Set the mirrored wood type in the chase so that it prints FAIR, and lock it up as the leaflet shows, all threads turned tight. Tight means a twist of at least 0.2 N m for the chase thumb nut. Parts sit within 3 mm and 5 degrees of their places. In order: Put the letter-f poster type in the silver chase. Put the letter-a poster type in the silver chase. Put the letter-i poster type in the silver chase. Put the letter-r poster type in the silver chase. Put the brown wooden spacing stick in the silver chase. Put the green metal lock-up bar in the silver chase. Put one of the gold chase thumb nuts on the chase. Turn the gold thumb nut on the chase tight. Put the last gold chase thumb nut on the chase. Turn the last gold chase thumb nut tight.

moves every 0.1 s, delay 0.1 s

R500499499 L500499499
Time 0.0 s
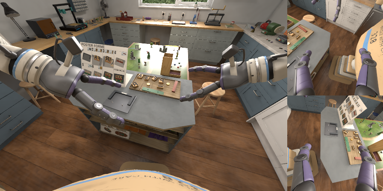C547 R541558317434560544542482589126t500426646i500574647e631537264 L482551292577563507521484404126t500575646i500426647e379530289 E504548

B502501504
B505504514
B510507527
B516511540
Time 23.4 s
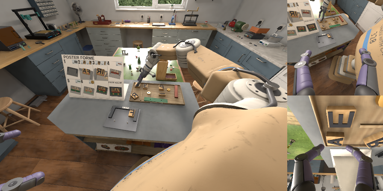C547 R490625403452588507485500401059t500462646i500537647e548544350 L443551261549563560584484448126t500575646i500426647e373530185 E458547

R501508498
R501507498
R500503495500501500500
R499499490
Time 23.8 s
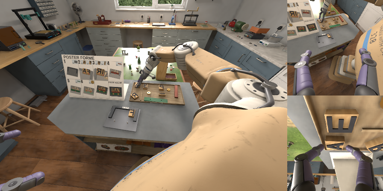C547 R490629403452588507485500401059t500462646i500537647e548547349 L443551261549563560584484448126t500575646i500426647e373530185 E458547

R499498488
R499498489
R500499494
R501500499
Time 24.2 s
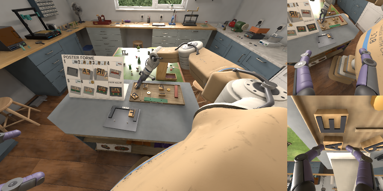C547 R489629399453588508484500401059t500462646i500537647e552546350 L443551261549563560584484448126t500575646i500426647e373530185 E458547

R500501501
R500502500
R501501499
hold
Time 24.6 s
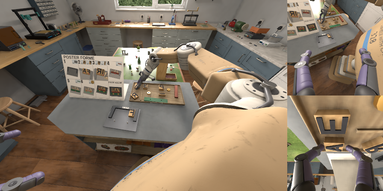C547 R489631400453588507484500401059t500462646i500537647e551547349 L443551261549563560584484448126t500575646i500426647e373530185 E458547

hold
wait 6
Rt500505500i500495500
hold
Rt500505500i500495500
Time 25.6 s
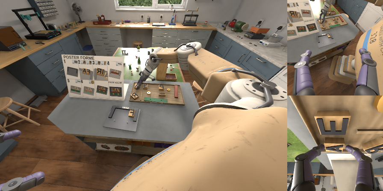C547 R489631400453588507484500401055t500464646i500535647e551547349 L443551261549563560584484448126t500575646i500426647e373530185 E458547

Rt500505500i500494500
Rt500505500i500494500
Rt500501500i500498500
Rt500505499i500492498
Rt500509498i500486496
Rt500512497i500482495
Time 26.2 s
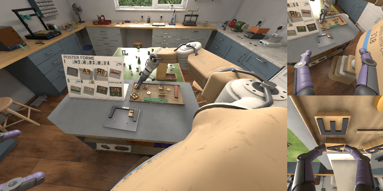C547 R489630400453588507484500401047t500468646i500531647e551547349 L443551261549563560584484448126t500575646i500426647e373530185 E458547

Ri500484496
R500492498t500513497i500483496
R500481498
R500470495
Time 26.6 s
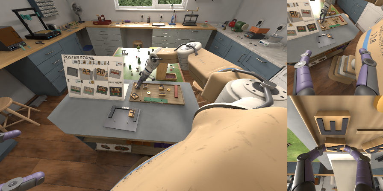C547 R489630400453588507484500401045t500469646i500530646e551547349 L443551261549563560584484448126t500575646i500426647e373530185 E458547

R499462488
R498465475
R496475461
R495485451
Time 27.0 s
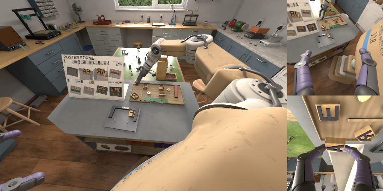C547 R489617395452588508484500401045t500469646i500530647e558539349 L443551261549563560584484448126t500575646i500426647e373530185 E458547

R494493448
R492498447
R490501446e504499499 Le500501501
R488502446499500500500
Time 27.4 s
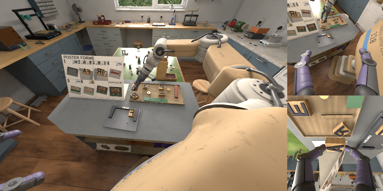C547 R486613375453588508484501401045t500469646i500530647e568539348 L443551261549563560584484448126t500575646i500426647e373530185 E458547

R486502448
R484503450499500500500
R483505452
R484506455
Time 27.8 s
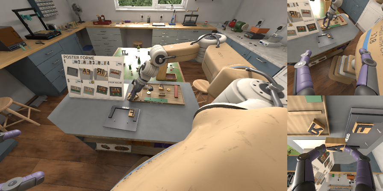C547 R480615353453588508483500401045t500469646i500530647e565539349 L443551261549563560584484448126t500575646i500426647e373530185 E458547

R487508462
R490510472
R494513481
R497510489
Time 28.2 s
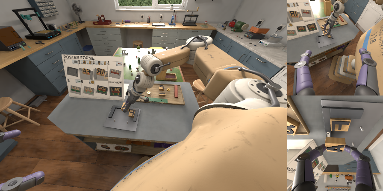C547 R474619337453588508483500401045t500469646i500530647e556541350 L443551261549563560584484448126t500575646i500426647e374530185 E458547

hold
hold
R501499500
hold
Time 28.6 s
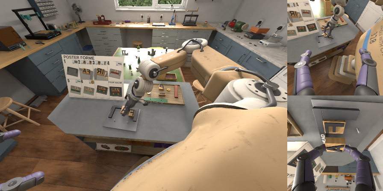C547 R473621335453588508484500401045t500469646i500530647e553543350 L443551261549563560584484448126t500575646i500426647e374530185 E458547

hold
hold
hold
R501499500
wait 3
R501500499500501500500
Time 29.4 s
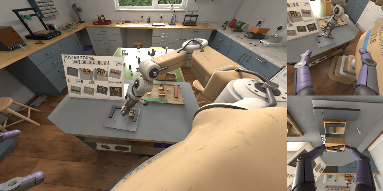C547 R473622335453588508484500401045t500469646i500530647e554543350 L443551261549563560584484448126t500575646i500426647e373530185 E458547

R501502499
R501504499501501500500
R500505500
R500505500
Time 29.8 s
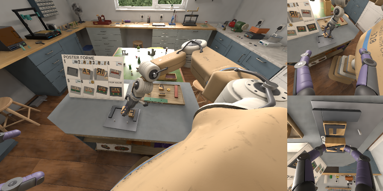C547 R473623335453588509482500402045t500469646i500530647e553544350 L443551261549563560584484448126t500575646i500426647e373530185 E458547

R501504500
R501504499
R501504499e498500500
R502504499
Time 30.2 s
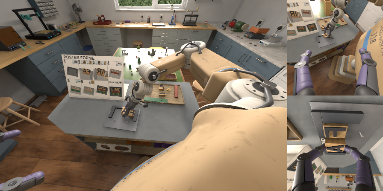C547 R473626335453588509482500402045t500469646i500530647e553546350 L443551261549563560584484448126t500575646i500426647e373530185 E458547

R502503500502500500500
R503504500503500500500
R502503499504500500500
R502502499504500499500
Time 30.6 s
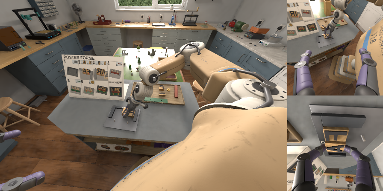C547 R473628336453588511482503402045t500469646i500530647e553546350 L443551261549563560584484448126t500575646i500426647e374531185 E458547

R501501498503500499500
R501501498503500499500
hold
hold
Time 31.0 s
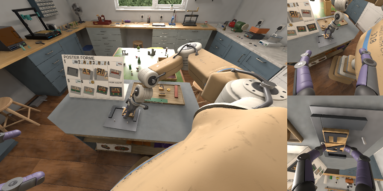C547 R473629335454588515482508402045t500469646i500530647e551547350 L443551261549563560584484448126t500575646i500426647e374530185 E458547

Rt500511497i500483496
Rt500506499i500492499
R501498499t500499500i500501500
Rt500498500i500502500
R501495500t500496500i500504500
R501486500t500492500i500508500
R501476500500501501500t500493500i500507500
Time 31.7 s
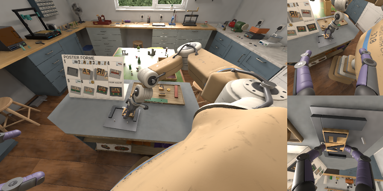C547 R474629335454588515482508402050t500466646i500533647e550547350 L443551261549563560584484448126t500575646i500426647e374530185 E458547

R503469503500507501500t500496500i500504500
R505468509499512500500
R509473518499516500500
R514480527499518500500
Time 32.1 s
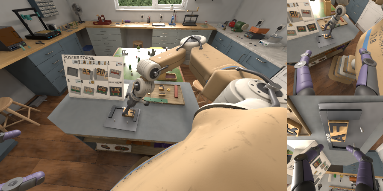C547 R475617337455587519474507404062t500460646i500539647e551539350 L443551261549563560584484448126t500575646i500426647e373531185 E458547

R516487531499518500500
R517492533499519500500e511492499
R518496534500519500500
R519498533500519500500
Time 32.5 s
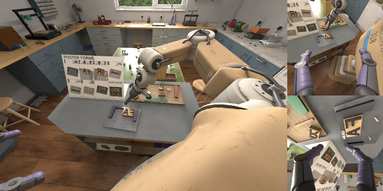C547 R481612350461588529449505414062t500460646i500539647e556535350 L443551261549563560584484448126t500575646i500426647e373531185 E458547

R521499532499519500500
R524499530500519501500
R527500526500518501500
R530501522500518500500
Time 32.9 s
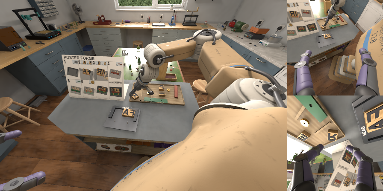C547 R490612364470588537427504431062t500460646i500539647e562535349 L443551261549563560584484448126t500575646i500426647e373531185 E458547

R533501519500519500500
R535501514500518501500
R536502509500518501500e516499496
R538502506500519500500e513496496
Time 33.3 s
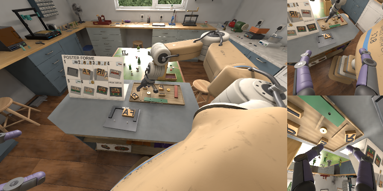C547 R504613373479588543412503453062t500460646i500539647e569536348 L443551261549563560584484448126t500575646i500426647e373531185 E458547

R538502503500519500500e512494496
R538503501500518501500e515496495
R537504500500518501500e515497494
R536506500500518500500e512501495
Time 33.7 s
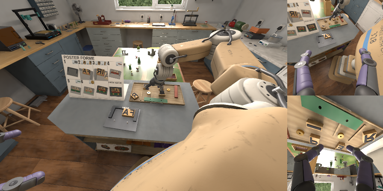C547 R520614375491588547402501478062t500460646i500539647e576535345 L443551261549563560584484448126t500575646i500426647e373531185 E458547

R530508500500516500500e509504496
R524510500500513500500e505504498
R517510500500510500500
R510509499500507500500
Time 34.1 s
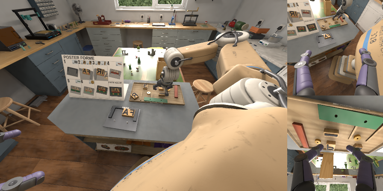C547 R534618375501588548400500502062t500460646i500539647e581536343 L443551261549563560584484448126t500575646i500426647e373531185 E458547

R505505498500504500500
hold
R500499499
hold
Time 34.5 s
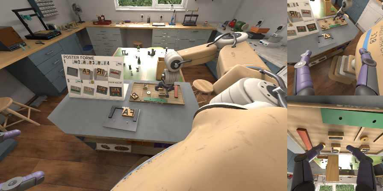C547 R537621375504588548400500508062t500460646i500539647e581536343 L443551261549563560584484448126t500575646i500426647e373530185 E458547

R500499499
R499505499
R498513499
R499517499
R500516499
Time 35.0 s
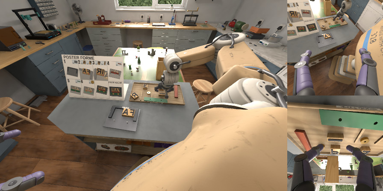C547 R536624375504588548400500508062t500460646i500539647e580538344 L443551261549563560584484448126t500575646i500426647e373530185 E458547

R500513499
R500509498
R500504498
hold
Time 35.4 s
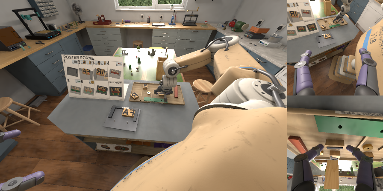C547 R536630375504588548400500508062t500460646i500539647e579540345 L443551261549563560584484448126t500575646i500426647e373530185 E458547

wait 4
R500498499
hold
hold
Rt500505500i500495500
hold
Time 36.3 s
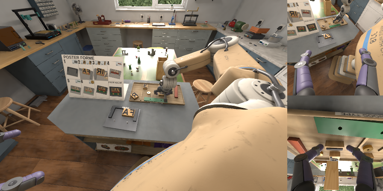C547 R536631375504588548400500508062t500460646i500539647e579540345 L443551261549563560584484448126t500575646i500426647e373530185 E458547

Rt500505500i500495500
Rt500505500i500495500
Rt500505500i500495500
Rt500505500i500494500
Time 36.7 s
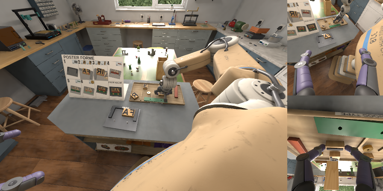C547 R536631375504588548400500508049t500467646i500533647e579540345 L443551261549563560584484448126t500575646i500426647e373530185 E458547

Rt500501499i500498499
Rt500505499i500492498
Rt500510498i500485496
Rt500512497i500483495
R500492499i500483496
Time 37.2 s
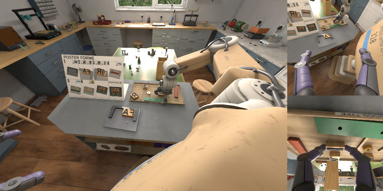C547 R536631375504588548400500508045t500469646i500531646e579540345 L443551261549563560584484448126t500575646i500426647e373530185 E458547

R500481499t500512497i500483496
R497471498501497500500
R493467497501491500500
R485469496500486500500
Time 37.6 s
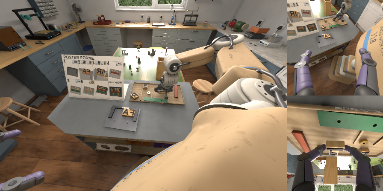C547 R535623375502588548400500505045t500469646i500530646e580538344 L443551261549563560584484448126t500575646i500426647e373530185 E458547

R474475494500483500500
R466483493500482499500e484489506
R462489493500481499500e481491507
R461493492500481500500e482493506
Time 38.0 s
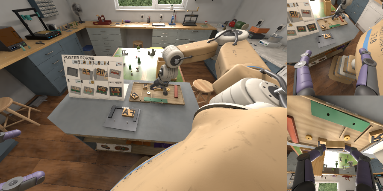C547 R523614373491588547402500480045t500469646i500530646e579535344 L443551261549563560584484448126t500575646i500426647e373531185 E458547

R462496491500481500500
R462498490500481501500
R463499488500481501500
R464499486500482500500
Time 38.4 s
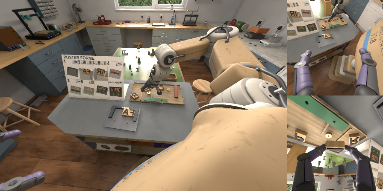C547 R506613370478588543411500454045t500469646i500530646e572532347 L443551261549563560584484448126t500575646i500426647e373530185 E458547

R465499483500482500500
R465500480500481501500
R468500478500481501500
R470500476500482500500e481498502
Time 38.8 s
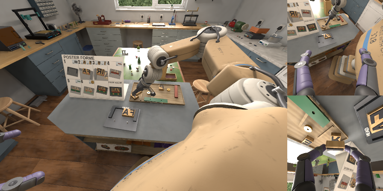C547 R491614363468588536427501432045t500469646i500530646e564533349 L443551261549563560584484448126t500575646i500426647e374530185 E458547

R471501473500481500500
R473501473499481500500
R474502471499482501500
R474503470500482501500
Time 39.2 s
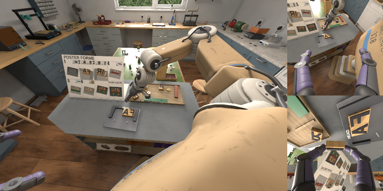C547 R478615352460588525448501414045t500469646i500530646e556533350 L443551261549563560584484448126t500575646i500426647e374530185 E458547

R475505471500482500500
R478507474500483500500
R482510478500485501500e484506500
R487511483500488501500e488507500
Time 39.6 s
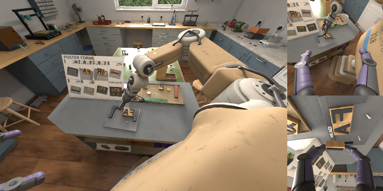C547 R468618340455588514471501404045t500469646i500530646e547535350 L443551261549563560584484448126t500575646i500426647e374530185 E458547

R493511490500491500500
R497508495499494500500
hold
R501500499
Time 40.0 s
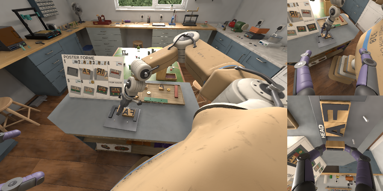C547 R464622337453588508483500401045t500469646i500530646e544538350 L443551261549563560584484448126t500575646i500426647e374530185 E458547

R501499499
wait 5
R502500500
R502502500501499500500
R502504500
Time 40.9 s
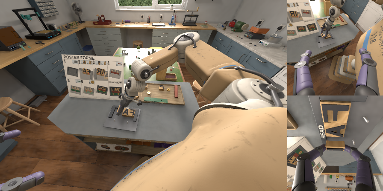C547 R465623337453588508483500402045t500469646i500530646e544538350 L443551261549563560584484448126t500575646i500426647e374530185 E458547

R501505499
R502505499
R502504499
R501504500
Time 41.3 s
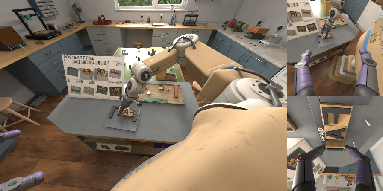C547 R465625337453588509484501401045t500469646i500530646e544540350 L443551261549563560584484448126t500575646i500426647e374530185 E458547

R501505500
R501505499501500500500
R503503499503500500500
R503502499505500500500
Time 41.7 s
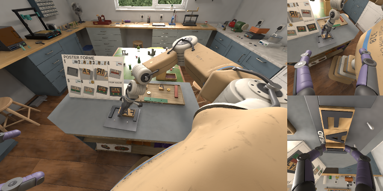C547 R465628337453588509484501401045t500469646i500530646e544542350 L443551261549563560584484448126t500575646i500426647e374530185 E458547

R503502499506500499500
R501502499506500499500
R501502498505500500500
R501501499503500500500
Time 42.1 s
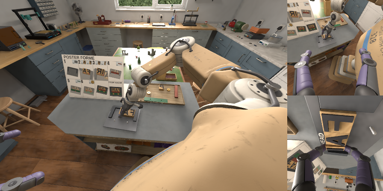C547 R466629337454587516484509402045t500469646i500531646e542542349 L443551261549563560584484448126t500575646i500426647e374530185 E458547

hold
hold
Rt500509498i500487497
R501498499t500503499i500496499
Rt500499500i500501500
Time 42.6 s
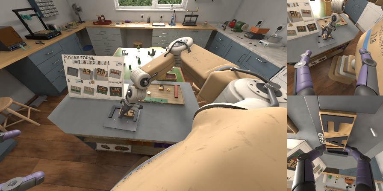C547 R466629337454587518484512402045t500469646i500531646e541543349 L443551261549563560584484448126t500575646i500426647e374530185 E458547

R501495499t500497500i500503500
R501485500t500495500i500505500
R502473500500499500500t500494500i500506500
R505466502499493500500t500496500i500504500
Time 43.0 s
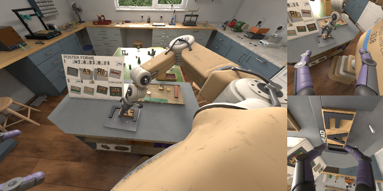C547 R466626337454587518484512402053t500465646i500535646e541541349 L443551261549563560584484448126t500575646i500426647e374530185 E458547

R511464506498487500500e528478502
R521472513498483499500e541485501
R530482519497480500500e548492498
R534492524497480500500e548501496
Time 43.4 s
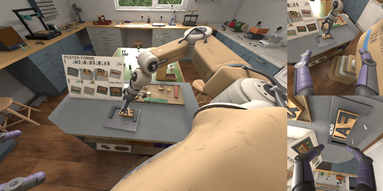C547 R472614340452588507503510401059t500462646i500538646e552534350 L443551261549563560584484448126t500575646i500426647e374531185 E458547

R533499528497480500500e538504495
R526503533497481499500
R518505537497481499500
R510507539498481499500
